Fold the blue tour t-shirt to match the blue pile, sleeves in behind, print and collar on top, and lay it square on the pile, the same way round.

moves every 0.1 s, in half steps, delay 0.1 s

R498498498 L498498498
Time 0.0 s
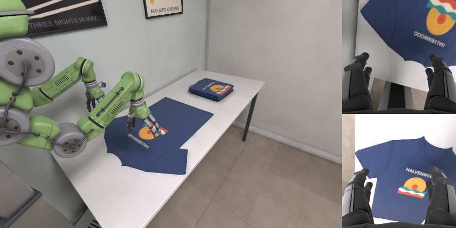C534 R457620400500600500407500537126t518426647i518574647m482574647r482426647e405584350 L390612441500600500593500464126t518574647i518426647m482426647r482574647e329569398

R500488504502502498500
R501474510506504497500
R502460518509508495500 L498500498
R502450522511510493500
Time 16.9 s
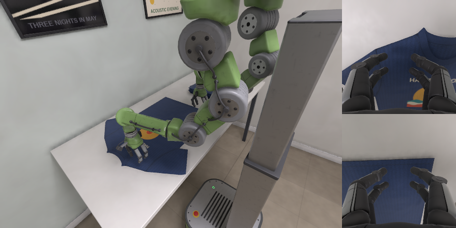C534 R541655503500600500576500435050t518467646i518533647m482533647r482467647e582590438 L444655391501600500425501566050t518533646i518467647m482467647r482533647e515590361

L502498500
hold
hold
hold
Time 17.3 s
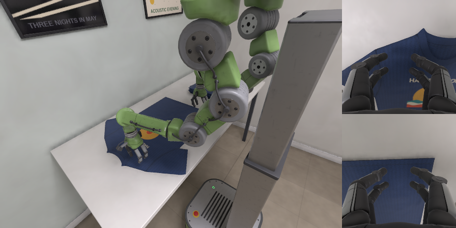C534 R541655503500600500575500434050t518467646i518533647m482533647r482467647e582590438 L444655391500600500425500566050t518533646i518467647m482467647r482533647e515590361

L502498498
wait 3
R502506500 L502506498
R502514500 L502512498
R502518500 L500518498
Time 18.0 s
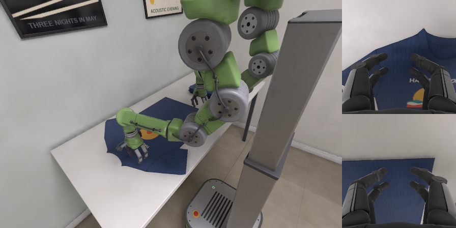C534 R541657503500600500575500434050t518467646i518533647m482533647r482467647e582591438 L444656391500600500424500566050t518533646i518467647m482467647r482533647e515590361

R502520502 L500522498
R504524502 L502524498
R504526500 L502524498
R504524500 L500524498
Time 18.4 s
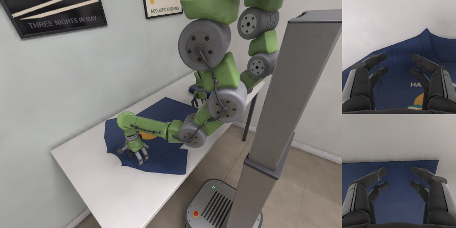C534 R541661503500600500575500434050t518467646i518533647m482533647r482467647e582592439 L444661390500600500424500566050t518533646i518467647m482467647r482533647e515592361

R502522500 L500524498
R502520500 L502520498
R502516500 L502514498
R502508502 L500508500
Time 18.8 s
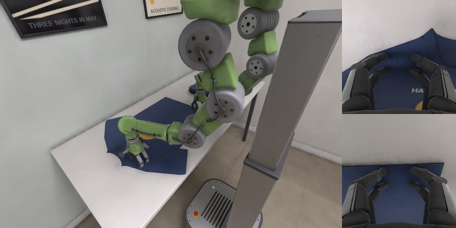C534 R542666504500600500575500434050t518467646i518533647m482533647r482467646e582593439 L444666390500600500425500566050t518533646i518467647m482467647r482533647e515592361

hold
hold
Rt500502500i500498500m500498500r500502500 Lt500498500i500502500m500502500r500499500
Rt500507499i500489498m500489498r500511498 Lt500493499i500510498m500510498r500490498
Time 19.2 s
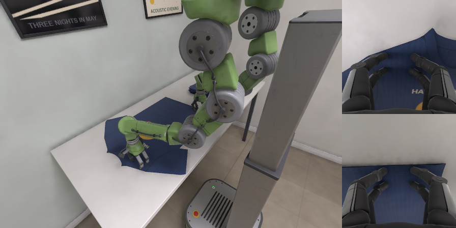C534 R542666504500600500575500434050t518467646i518533646m482533646r482467646e582593439 L444666390500600500424500566050t518533646i518467647m482467646r482532646e514593361

Rt500516496i500477494m500477494r500523494 Lt500486497i500521495m500521495r500479495
Rt500521494i500470490m500470490r500530490 Lt500482495i500527492m500527492r500473492
Rt500513497i500482495m500482495r500518495 L504502498t500488497i500516496m500516496r500484496
Rt500505500i500495500m500495500r500505500 Lt500495500i500505500m500505500r500495500
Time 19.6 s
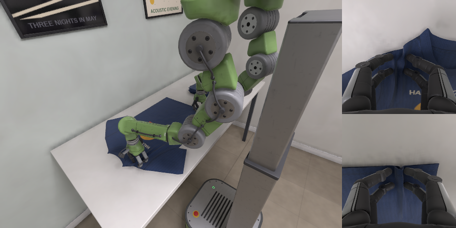C534 R542667504500600500575500434005t518486642i518507639m482509640r482492640e582593439 L444667390500600500425500566009t518516642i518491641m482490640r482510641e514593361

Rt500499502i500504504m500502503r500498503 L502498498t500500502i500497503m500498503r500502503
Rt500498502i500505504m500503503r500497503 Lt500501502i500496503m500496503r500503503
Rt500498502i500505503m500503503r500497503 Lt500501502i500496503m500496503r500503503
Rt500496502i500507503m500506502r500494503 Lt500504501i500494502m500494502r500506502
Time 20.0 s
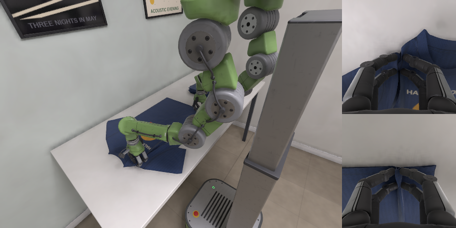C534 R542667504500600500575500434010t518485644i518511643m482512644r482489643e582593439 L444666390500600500425500566012t518516645i518487644m482487644r482513644e515593361

Rt500490503i500513503m500511503r500488503 Lt500509502i500489502m500489502r500511502
Rt500487502i500516502m500515502r500484502 Lt500512502i500486502m500486502r500515502
Rt500488502i500515502m500514502r500485502 Lt500511502i500487502m500487502r500514502
Rt500490501i500512501m500512501r500487501 Lt500509501i500489501m500489501r500512501
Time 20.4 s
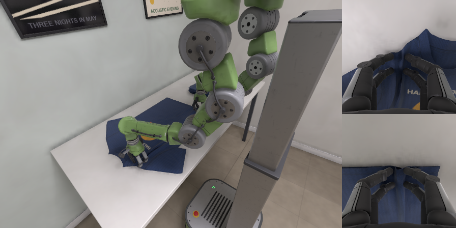C534 R542666504500600500575500434035t518474646i518525646m482524646r482476646e582593439 L444666390500600500425500566035t518526646i518475646m482475646r482524646e515593361

Rt500493501i500509501m500509501r500490501 Lt500507500i500492500m500491501r500510501
Ri500507501m500508501r500492501 Lt500505500i500494500
Rt500501501i500501501m500502501r500499501 Lt500499500i500501500m500499501r500501500
Rt500508498i500488498m500488498r500512498 Lt500490498i500514497m500513497r500487497
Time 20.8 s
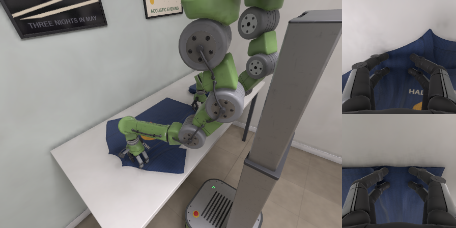C534 R542666504500600500575500434044t518470647i518530646m482529646r482470646e582593439 L444666390500600500425500566047t518531646i518469646m482470646r482530646e514593361

Rt500520494i500473491m500472491r500528491 Lt500477493i500532489m500531489r500469489
Rt500528489i500462483m500461483r500538483 Lt500467486i500545477m500544477r500455477
Rt500518494i500476491m500475490r500525490 Lt500477490i500531485m500531485r500469485
Rt500505500i500495501m500492499r500508499 Lt500490498i500512497m500514496r500485496
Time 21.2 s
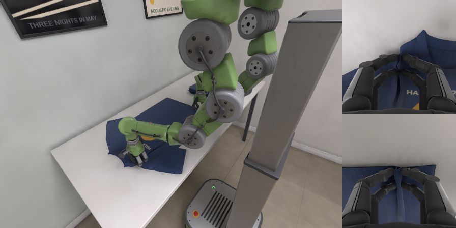C534 R542667504500600500575500434000t518489641i518505638m482508640r482491640e582593439 L444667390500600500425500566001t518511641i518494638m482492639r482508639e515593361

R502498498t500503501i500498502m500494500r500506500 Lt500492498i500510498m500511497r500488497
Rt500496502i500506504m500503502r500497502 Lt500500501i500499502m500500501r500499501
Rt500489503i500516505m500513504r500487504 Lt500510503i500486505m500488504r500512504
Rt500487503i500518505m500517504r500484504 Lt500514504i500481506m500483505r500517505
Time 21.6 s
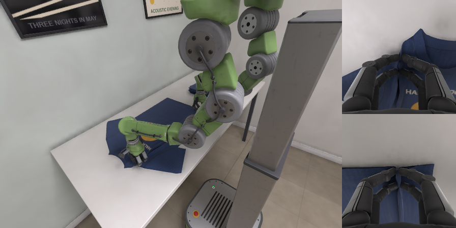C534 R542666504500600500575500434005t518487644i518508643m482509643r482490643e582593439 L444666390500600500425500566003t518512643i518493642m482491642r482509642e515593361

Rt500488503i500515503m500516503r500484504 Lt500513503i500482504m500482504r500517504
Rt500490502i500511502m500512502r500488502 Lt500510503i500491502m500488503r500512503
Ri500508501m500509501r500491501 Lt500507501i500496500m500492501r500509501
Rt500495501i500506501r500493501 Lt500505501i500498500m500494501r500507501
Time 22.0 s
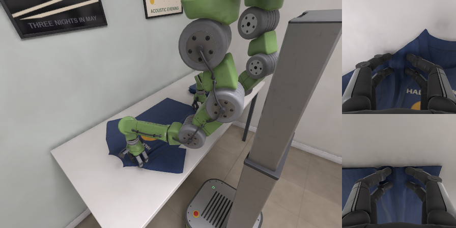C534 R542666504500600500575500434034t518474646i518524646m482525646r482475646e582593439 L444666390500600500425500566034t518525647i518475647m482476646r482524646e515593361

Rt500503499i500496499m500496499r500504499 Lt500497499i500504499m500502500r500497499
Rt500516495i500479493m500478493r500522493 Lt500487497i500516496m500516496r500483496
Rt500528489i500463483m500462483r500538483 Lt500477492i500530488m500530488r500469488
Rt500531485i500459476m500458476r500542476 Lt500474488i500535482m500536482r500464482
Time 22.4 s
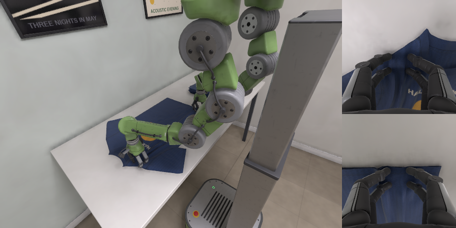C534 R542667504500600500575500434004t518488642i518507640m482509640r482491641e582593439 L444667390500600500425500566010t518515644i518489642m482488642r482511643e515593361

Rt500517493i500477488m500476488r500524488 Lt500485494i500520491m500521491r500479491
Rt500513496i500483493m500481492r500520492 Lt500491498i500511497m500514496r500486496
Rt500507498i500490497m500487496r500513496 Lt500495499i500505499m500508498r500492498
Rt500497502i500504503m500501502r500499502 Lt500504502i500495503m500497502r500504502
